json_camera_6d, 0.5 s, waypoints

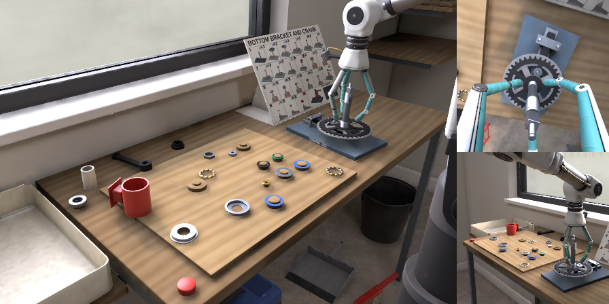R 353 -110 1186, 0 89 46, 88 -21 42, 56, tips 0 -35 200, 30 17 199, -30 17 200. Base. Camera 532, 0 -89 -46
{"arm": {"position": [0.353, -0.110, 1.186], "rotation": [-0.468, -0.408, 0.784, 0.884, -0.211, 0.418], "gripper": 0.056, "thumb": [0.000, -0.035, 0.200], "index": [0.030, 0.017, 0.199], "middle": [-0.030, 0.017, 0.200]}, "base": [0.000, 0.000, 0.000]}

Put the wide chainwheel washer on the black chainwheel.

{"arm": {"position": [0.353, -0.150, 1.164], "rotation": [-0.478, -0.404, 0.780, 0.878, -0.215, 0.427], "gripper": 0.056, "thumb": [0.000, -0.035, 0.199], "index": [0.029, 0.017, 0.199], "middle": [-0.030, 0.017, 0.199]}, "base": [0.000, 0.000, 0.000]}
